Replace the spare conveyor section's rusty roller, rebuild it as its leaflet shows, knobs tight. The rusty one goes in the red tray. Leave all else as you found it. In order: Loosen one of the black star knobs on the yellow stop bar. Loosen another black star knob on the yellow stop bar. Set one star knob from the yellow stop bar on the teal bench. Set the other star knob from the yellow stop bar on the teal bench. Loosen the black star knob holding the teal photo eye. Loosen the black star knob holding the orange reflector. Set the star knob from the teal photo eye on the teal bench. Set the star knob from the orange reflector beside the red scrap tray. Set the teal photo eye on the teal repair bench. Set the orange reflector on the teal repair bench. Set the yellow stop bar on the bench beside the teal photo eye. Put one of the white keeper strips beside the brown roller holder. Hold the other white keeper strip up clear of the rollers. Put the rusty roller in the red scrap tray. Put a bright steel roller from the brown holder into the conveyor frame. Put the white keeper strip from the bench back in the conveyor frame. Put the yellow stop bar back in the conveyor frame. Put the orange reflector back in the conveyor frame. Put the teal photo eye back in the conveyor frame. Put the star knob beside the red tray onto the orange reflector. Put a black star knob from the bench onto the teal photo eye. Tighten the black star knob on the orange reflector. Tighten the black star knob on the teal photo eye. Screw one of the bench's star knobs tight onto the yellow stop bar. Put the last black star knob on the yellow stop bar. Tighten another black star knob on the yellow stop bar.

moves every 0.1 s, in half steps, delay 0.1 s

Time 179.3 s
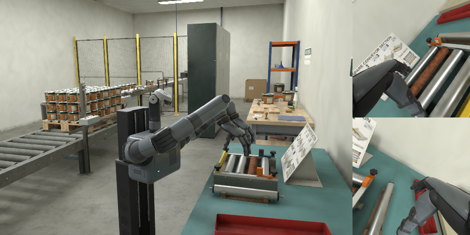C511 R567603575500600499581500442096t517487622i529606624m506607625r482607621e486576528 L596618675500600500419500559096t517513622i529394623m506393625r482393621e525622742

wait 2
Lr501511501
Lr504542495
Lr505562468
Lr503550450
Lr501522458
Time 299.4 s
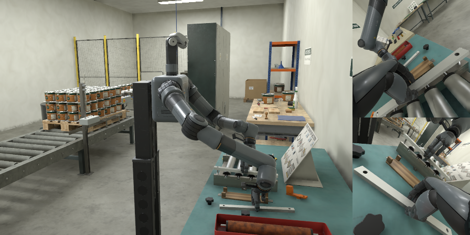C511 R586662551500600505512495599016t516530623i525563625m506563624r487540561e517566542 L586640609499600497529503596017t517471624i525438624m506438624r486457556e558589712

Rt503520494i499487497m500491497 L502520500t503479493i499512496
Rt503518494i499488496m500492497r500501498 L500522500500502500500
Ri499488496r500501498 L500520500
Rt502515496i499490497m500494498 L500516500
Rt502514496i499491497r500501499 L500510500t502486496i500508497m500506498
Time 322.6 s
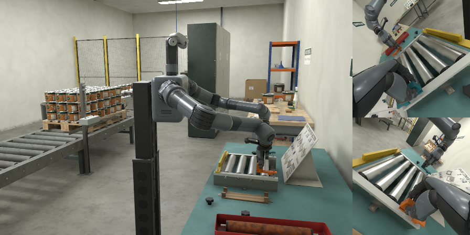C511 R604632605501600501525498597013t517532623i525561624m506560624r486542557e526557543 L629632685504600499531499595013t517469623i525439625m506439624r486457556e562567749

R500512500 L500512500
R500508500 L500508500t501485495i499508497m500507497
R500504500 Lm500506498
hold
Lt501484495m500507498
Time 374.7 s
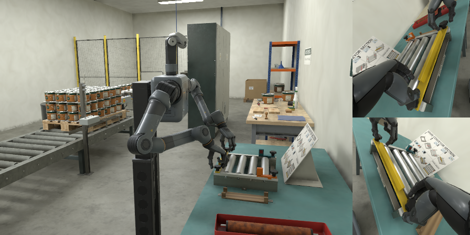C511 R552637621500600500596500528043t517517624i526576624m506577624r487540566e456590563 L576636695500600499440501580034t526474622i526424625m506424625r487460567e526542782

L511500530t497515502i500498500m500497500
L501492524t492513501i500497500
L491482518t491508500
L490478516t494502500
L494480514t497496500
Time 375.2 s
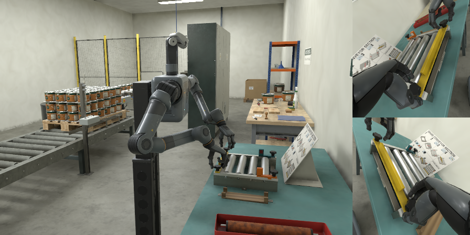C511 R552637621500600500596500528043t517517624i526576624m506577624r487540566e456590562 L576634701500600500440501580054t519491624i526421625m506421625r487460567e524536783

hold
hold
Lt500498500
hold
L500500500
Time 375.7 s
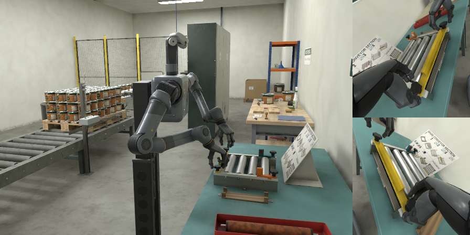C511 R552637621500600500596500528043t517517624i526576624m506577624r487540566e456590562 L576632702500600499440501580049t517486624i526421625m506421625r487460567e523532783

hold
hold
hold
R500500502
hold
hold
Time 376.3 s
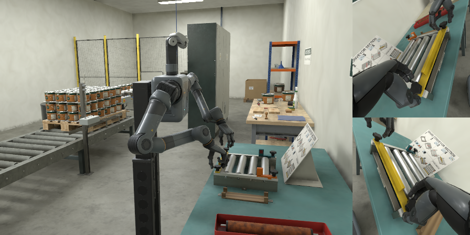C511 R552637621500600500596500528043t517517624i526576624m506577624r487540566e456590563 L576632702500600499440500580049t517486624i526421625m506421625r487460567e523532783

hold
hold
Le488510504
Le480518507
Le476524507
Le476528507
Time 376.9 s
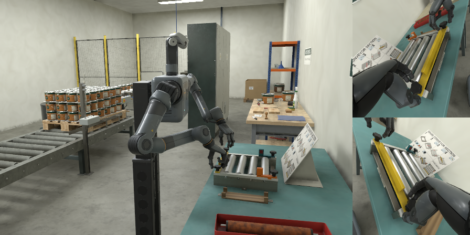C511 R552637621500600500596500528043t517517624i526576624m506577624r487540566e456590563 L576632702500600499440501580049t517486624i526421625m506421625r487460567e520536784

L500500502e472530505
Le464538505
Le462542503
Le458552499
Le454560495
